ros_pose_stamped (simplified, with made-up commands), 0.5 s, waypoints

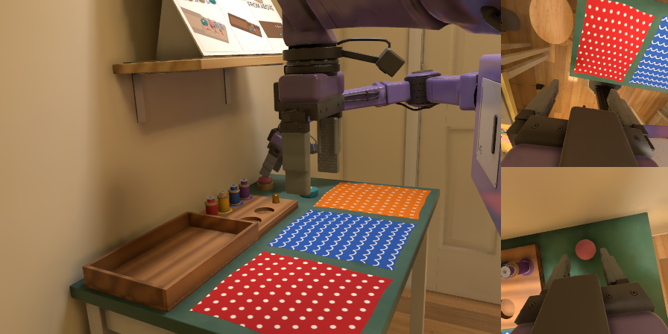R 622 -378 63, 49 -8 -87, -16 -99 0, 58. L 360 250 232, 0 0 -100, -16 -99 0, 94. Base. Camera 252 758 373, 34 -91 -24, -94 -34 -5
right_pose: {position: {x: 0.6218, y: -0.3780, z: 0.0626}, orientation: {x: 0.963, y: -0.079, z: 0.257, w: 0.023}}
right_gripper: {position: 0.0585}
left_pose: {position: {x: 0.3598, y: 0.2497, z: 0.2316}, orientation: {x: -0.997, y: 0.083, z: 0.000, w: 0.002}}
left_gripper: {position: 0.0940}
base: {forward: 0.0000, left: 0.0000, turn_left: 0.000}

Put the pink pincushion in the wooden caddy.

right_pose: {position: {x: 0.6448, y: -0.3837, z: 0.0291}, orientation: {x: 0.963, y: -0.079, z: 0.257, w: 0.024}}
left_pose: {position: {x: 0.3597, y: 0.2498, z: 0.2316}, orientation: {x: -0.997, y: 0.083, z: 0.000, w: 0.002}}
base: {forward: -0.0002, left: 0.0000, turn_left: 0.000}
